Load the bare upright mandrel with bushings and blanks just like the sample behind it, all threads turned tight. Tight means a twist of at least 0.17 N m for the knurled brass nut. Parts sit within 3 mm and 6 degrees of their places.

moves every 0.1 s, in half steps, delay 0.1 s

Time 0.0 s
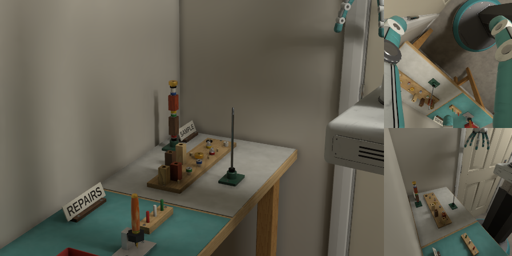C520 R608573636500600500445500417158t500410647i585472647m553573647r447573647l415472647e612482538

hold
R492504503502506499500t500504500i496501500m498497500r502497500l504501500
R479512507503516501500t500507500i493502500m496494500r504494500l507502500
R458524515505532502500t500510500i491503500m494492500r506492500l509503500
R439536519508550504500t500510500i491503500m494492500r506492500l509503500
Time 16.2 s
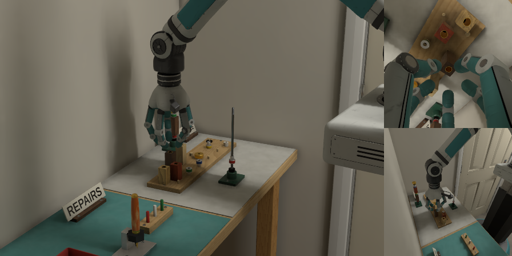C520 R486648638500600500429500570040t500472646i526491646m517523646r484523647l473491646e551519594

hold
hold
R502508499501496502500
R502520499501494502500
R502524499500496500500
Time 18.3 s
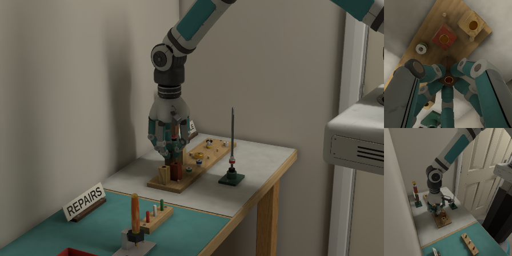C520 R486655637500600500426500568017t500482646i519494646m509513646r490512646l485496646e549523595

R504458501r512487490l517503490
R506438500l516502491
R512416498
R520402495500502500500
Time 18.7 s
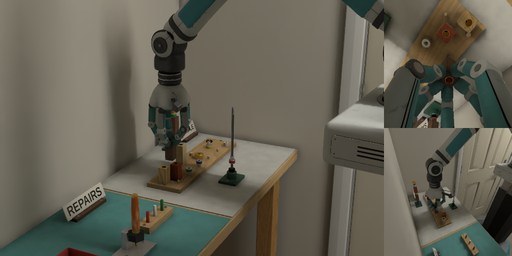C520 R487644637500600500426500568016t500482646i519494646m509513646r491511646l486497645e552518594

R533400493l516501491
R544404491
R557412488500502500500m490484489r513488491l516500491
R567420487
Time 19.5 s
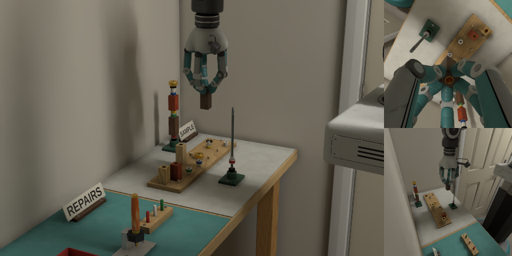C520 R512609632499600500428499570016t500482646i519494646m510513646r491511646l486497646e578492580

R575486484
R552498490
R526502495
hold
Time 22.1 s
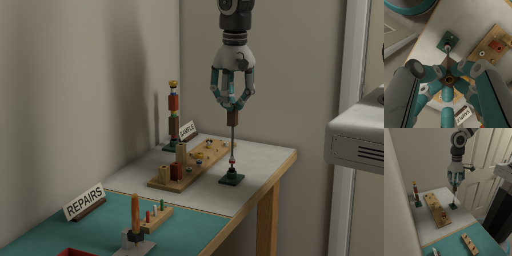C520 R526623629499600497430502572016t500482646i519493646m510513646r491511646l486496646e582491581

R503576501t501514492i479508487m490483488l514495493
R502572499
R502554499
R502534499
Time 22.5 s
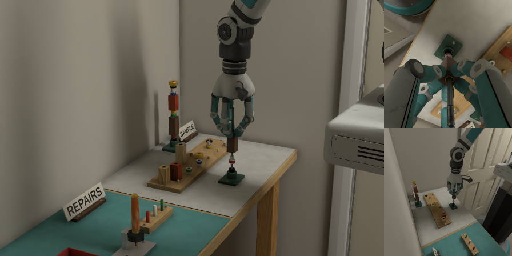C520 R526640629499600497430502572016t500482646i519494646m510513646r491511646l486496646e573498588

R504516499t501515491r513494493
R504510499t501511494i484506491m492487492r508494495l511496495
Rt500504498i494502497m497495497r504498498l504499498
Rt500499500i501500500m501500500r500501500l499500500
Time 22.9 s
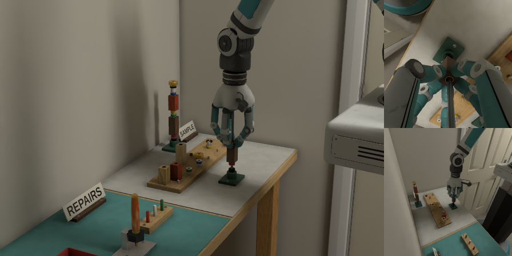C520 R526645629499600497430501571016t500482646i519494646m510513646r491511646l486496646e571500591

Rm501500500
Rt500499500m501500500r500501500
R504502499i500500499m500501500r500501500l499499500
R504500499t500497500i502499500m501502500r499503500l497498500
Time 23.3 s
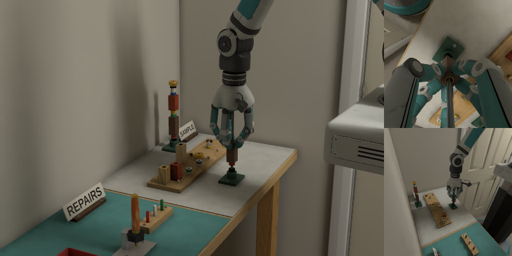C520 R526645630499600497430501571020t500480646i521493647m511514646r490512646l484496646e571500591

Rt500496500i504499500m502504499r498504500l495497500
Rl497498500
Rt500499500i501500500m502503500r497504500l496498500
Ri499500500r498504501l497499501
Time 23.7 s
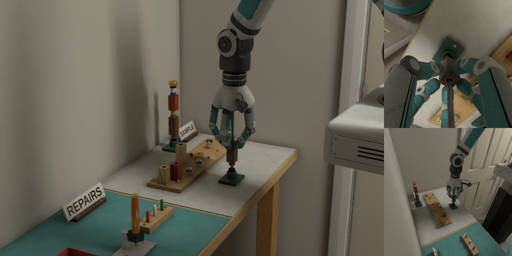C520 R526645630499600497430501571027t500476646i525492647m513518646r488516646l480494646e571500591

Rl497499501
hold
Rt500499500m501501501r499501500
hold
Rt500498500i501500500m501502500r499502500l498500500
R500496494504496499500m501502500r499502500
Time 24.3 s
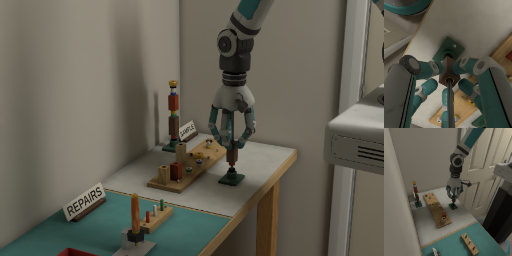C520 R526645630499600497430502571032t500476646i523492647m514519647r486519647l477493647e571500591

R497494491508492497500t500502500i499501500m499498500r501498500l502501500
R497494492t500505500i495502500m497496500r503496500l505501500
hold
Rt500505500i495501500m497496500r503496500l505502500
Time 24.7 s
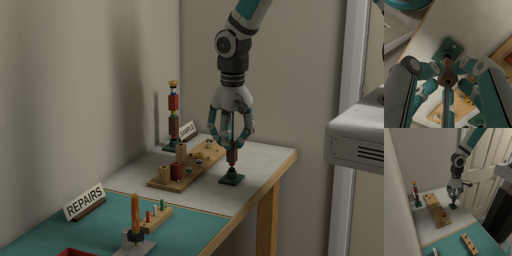C520 R525645628500600500428500569027t500479646i521493647m513517647r487518647l480493647e571499589

Rt500505500i495501500m497496500r503495500l501500500
Rt500500499i499500499m499499499r501498499l502501499
Rt500503498i495502497m497496497r504495496l507502496
Rt500504497i493502496m496495496r505494495l509503495
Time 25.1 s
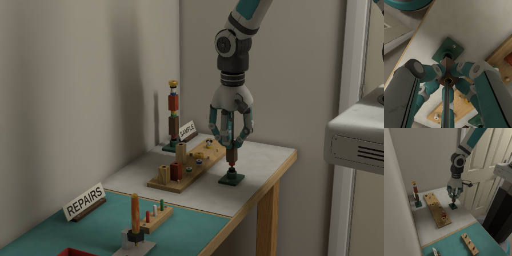C520 R525645628500600500428500569023t500480646i518494647m511515646r488516647l481494647e571499589

Ri494502497m497496497l507502496
R502502499500502500500l506501497
R502504499500504500500i494502497l506500498
R503502501r504496497
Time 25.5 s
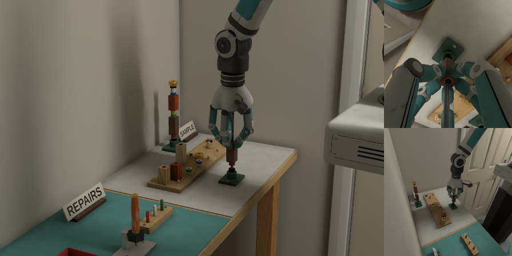C520 R525645628500600500428500570020t500481646i518494646m510514645r489515646l482495646e570500589

R503502503t500505498i493503496m497496498r505495497l507500497
R503502497i492503496m497495498l508500497
R501502491t500506497i491503495m496494497r507493496l509501496
R499500496
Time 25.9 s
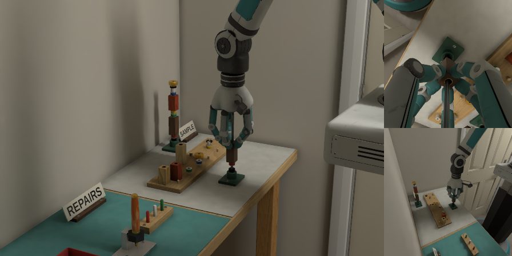C520 R525645628500600500429500570020t500482646i517494646m510514645r488515646l482495646e570500589

R498500501r507493495l509500496
R504500499
R508500499
hold
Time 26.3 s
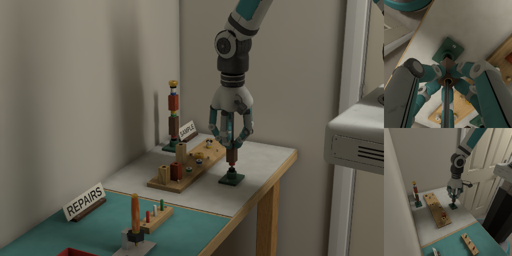C520 R525645628500600500429500570020t500481646i517494646m510514645r489514646l483495646e570500589

R502500499t500504498i493502497m498496498r505496497l507500497
R499502498t500502499i498501499m499499499r502498499l502500499
Rt500499500i501500500m500501500r499500500l499500500
hold
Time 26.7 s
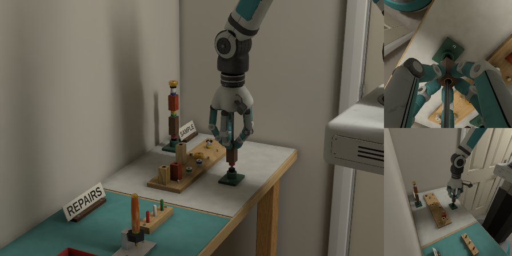C520 R525645628500600500429500570022t500480646i519494646m510515646r487515646l481495646e570500589

Rt500499500i501500500m501501500r500501500l499499500
Rt500499500r500501500l499499500
Rt500497500i503499500m502502500r499503500l497498500
Rt500496500i504499500m502503500r498504500l496498500
Rt500497500i503499500
Rt500498500i503499500m503503500l497499500
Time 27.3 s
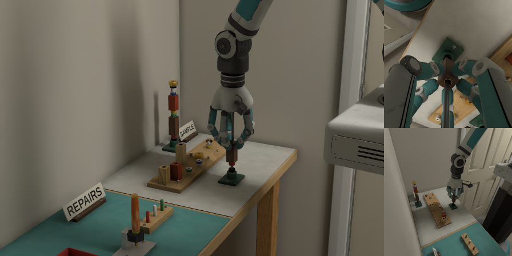C520 R525645628500600500429500570029t500477646i522493646m512517645r486518646l478493646e570500589

Rm503503501r499502500
Rt500499500
Rt500499501i501499501
Rt500499501
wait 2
R503496501500502500500
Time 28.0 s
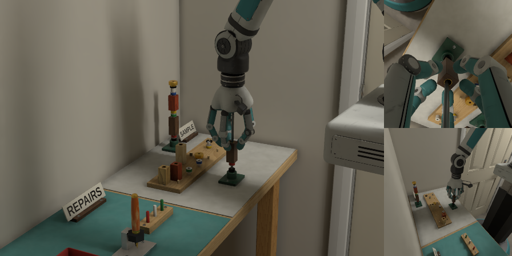C520 R525645628500600500429500570035t500474647i524492647m515520646r485520646l476493646e570500589

R503494501500504500500t500502500i498501500m499499501r501500501l501500501
Rt500505500i495502500m497497501r503497501l504501501
Rt500505500i495502500m497496500r505494500l504501500
Rt500505500i495502500m496495500r504495500l506502500
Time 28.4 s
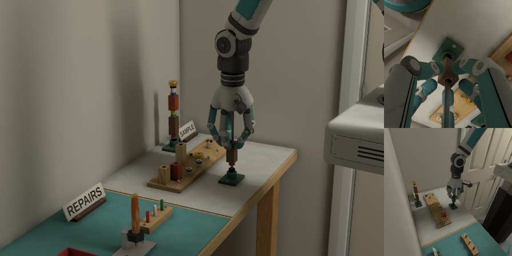C520 R525645628500600500430500572030t500477647i522493647m514519647r486519647l478493647e571500589

Rt500505500i495502500m496495500r504495500l506502500
Rt500501499i498501499m499498499r501498499l501500499
Rt500503498i495502497m497496497r504494496l505501497
Rt500505496i492502495m496495495r505493494l507502495
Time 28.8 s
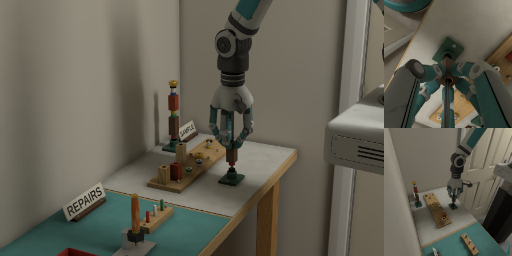C520 R525645628500600500430500572022t500480647i519494647m511515647r488516647l481494647e571499589

Ri493502496m497496497r505494496
R502500499500498500500t500505498
R502502499500496500500l505501498
R501502502l505500498
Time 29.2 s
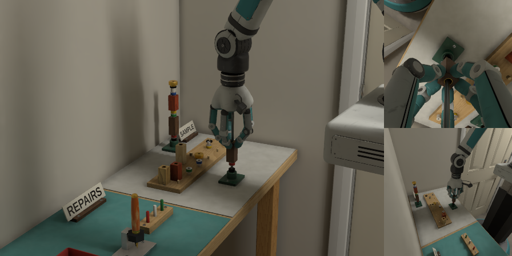C520 R525645628501600500429500571020t500481646i518494646m510514645r489515646l482495645e570500589

R499502503
R504500499i492502496m498496498r506494496l506500497
R506500494t500506497i491503496m497495497r507493495l507501497
R502500495t500507497i490503495m496494497r507492495l508501496
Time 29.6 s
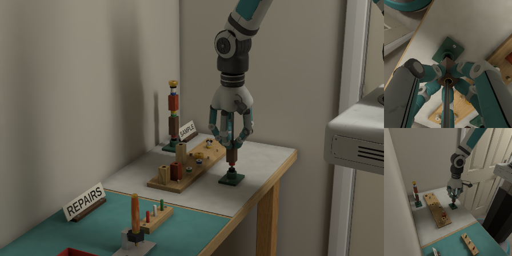C520 R525645628500600500429500570020t500481646i518494646m510514645r489515646l483495645e570500589

R499500496t500506497i491502496m497495497r507493495l507500497
R503500501t500506497i490502495m497494497r508492495l508500496
R506500504
Ri492502496m498496498r507494496l506500497
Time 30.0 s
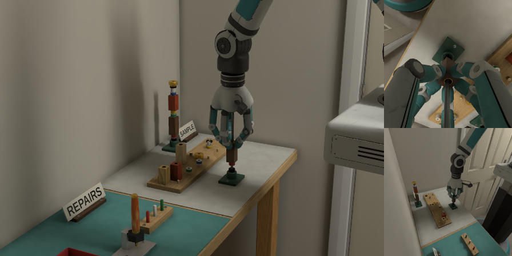C520 R526645629501600500429500570019t500482646i518494646m510514645r489514646l483495645e570500589

R501500497t500504498i493502497r505495497l505500498
Rt500502499i498501499m499499499r502498499l502500499
R502502499t500499500i500500499m500501500r499500500l499500500
Ri501500500
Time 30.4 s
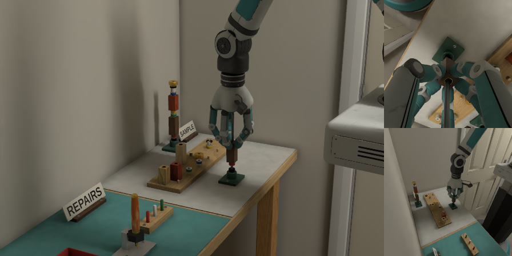C520 R525645629500600500429500570021t500481646i519494646m510514646r489515646l482495645e570500589

Rt500499500m500501500r499501500l499499500
Rt500499500i501500500m501501500l499499500
Rt500497500i503499500m502502500r499503500l497498500
Rt500495500i505498500m504504500r497505500l495498500
Rm504504501l495498501
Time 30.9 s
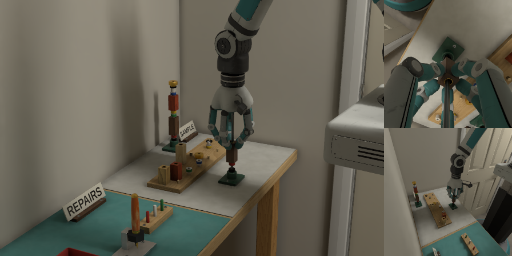C520 R525645629500600500429500570026t500478646i521493646m511516646r487517646l480494645e570500589

R502500499t500497500m503504501
hold
Rr500501500
hold
hold
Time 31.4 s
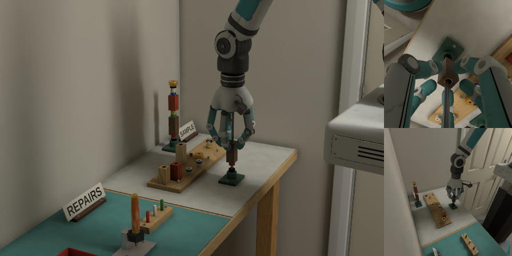C520 R525645629500600500429500570035t500474646i524492646m515521647r485521647l476493646e570500589

R504486499
R503474497t500501500i499500500m499499500r501499500l501500500
R503480497t500505500i496502500m497496500r503496500l504501500
Rt500508500i492503500m495493500r505493500l508502500
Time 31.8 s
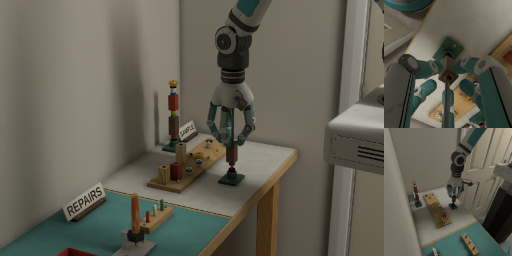C520 R525642628500600500429500570034t500475646i524492646m515520647r485520647l476493646e572498588

Rt500510500i490503500m494492500r506492500l510503500
Rt500502499i496501498m497496498r503496498l504501498
Rt500500501i499500500m499499500r501499500l501500500
Rt500502500i498501500m499498500r501498500l502501500
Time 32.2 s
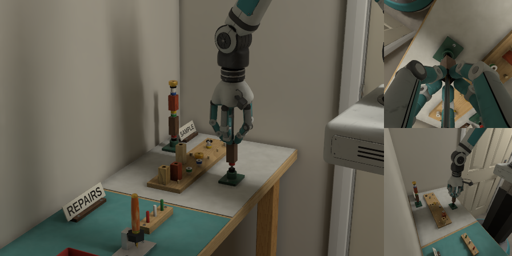C520 R526642628501600500429500570017t500483646i516495646m509513646r490513646l484495646e572498588

Rt500502499i498501499m499498499r501498499l502501499
Rt500506497i492503496m495493496r505493496l508502496
Rt500502500i498500500m499499500r500499500l499500500
Rt500501500i499500500m499499500r502498499l503501499
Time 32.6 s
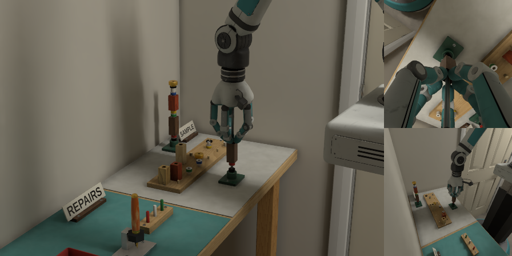C520 R526642628501600500429500570011t500486645i512496644m507510645r491513646l485495646e572498588

Rt500502499i497501499m498497498r504494497l506502497
Ri496501497r504494496
R502498499i497501498
hold
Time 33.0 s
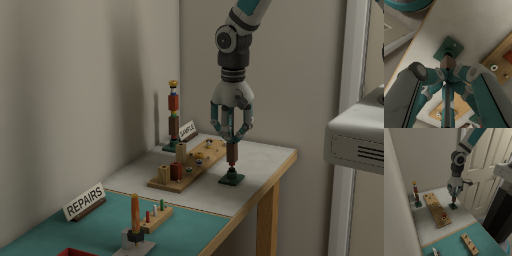C520 R526642628501600500429500570009t500488644i511496644m506509644r491512646l486495646e572498588

Rt500499501i501500501m501500501r502497499l503502499
hold
Rt500500499i499501499m500499499r503496497l504502497
Rt500502499i497501498m498497498r504495496l506502497
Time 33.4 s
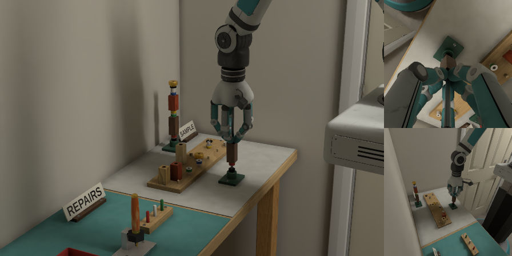C520 R526642628501600500429500570010t500487645i512496645m507509645r491512646l485495646e572498588

hold
Rl506502497
hold
Rt500498500i501500500m501501500r501497498l503501498
hold
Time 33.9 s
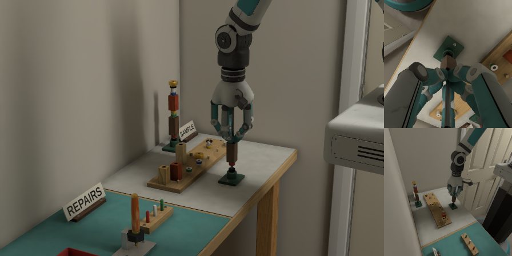C520 R526642628501600500429500570009t500488645i511496644m506509644r492512646l486495646e572498588

Rt500500499i499501499m500499499r503496497l504502497
Rt500502500i497501499m498497499r504494497l506502497
Rt500502500
hold
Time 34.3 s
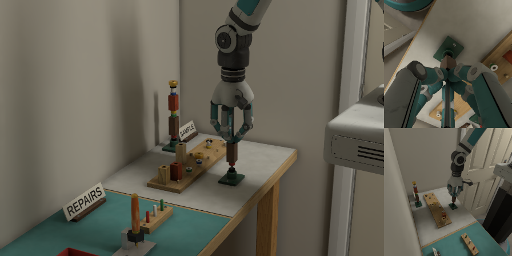C520 R526642628501600500429500570010t500487644i511496644m506509644r491512646l485495646e572498588

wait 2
Rt500501499
R501500497500492500500
R501504497500488500500
R501506497t500499500i501500500m501501500r502498498l502502498
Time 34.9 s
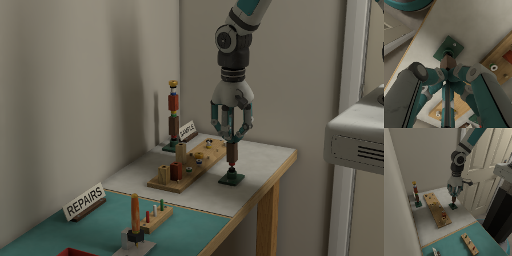C520 R526642628501600500427500569008t500488644i511496644m506509644r492512646l486494646e572498588

R501506497500502500500
R501508497501512502500t500501500i498501499m500498499r504495497l506502497
R501510497501518502500r504495497
R501510497498516501500m499498499
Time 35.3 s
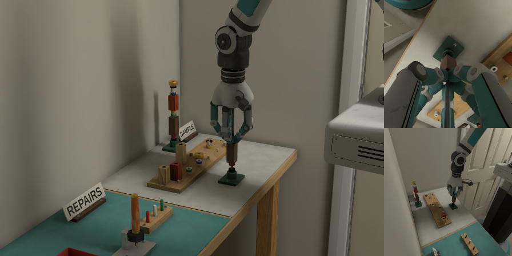C520 R526643629500600501428500569008t500488644i511496644m506509644r491511646l485496645e572498588

R503506497
R503506497500496500500
R501506496500490500500
R501504496500492500500
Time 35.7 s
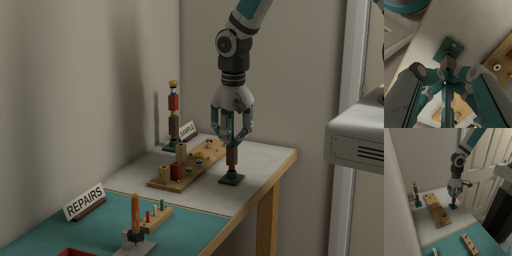C520 R526645629500600500432500573007t500489644i510497644m506508643r491511646l486496645e571499589

hold
hold
R503502497
R503500497t500499500l505501497
R503498497t500496501i503499500m502502500r502499498l501500498
